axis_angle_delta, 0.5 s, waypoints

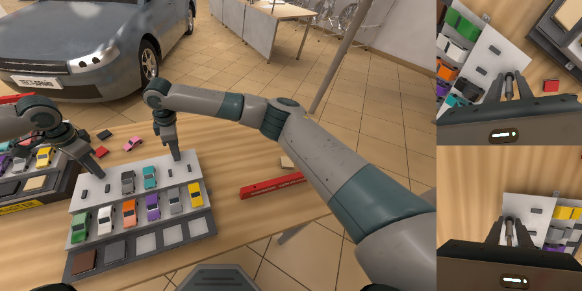R 549 165 83, 0 0 -100, -97 -25 0, 35. L 464 433 82, -1 0 -100, 47 88 -1, 35. Base. Head 0 48. Camera 134 3 595, 67 0 -75, 0 -100 0

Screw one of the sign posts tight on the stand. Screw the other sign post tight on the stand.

right position: 0.0 0.0 0.1; rotation: 0.00 0.00 1.00 60.3
left position: 0.2 0.1 0.1; rotation: 0.00 0.00 1.00 61.3
base: 0.0 0.0 0.0
head: -0.2 0.0
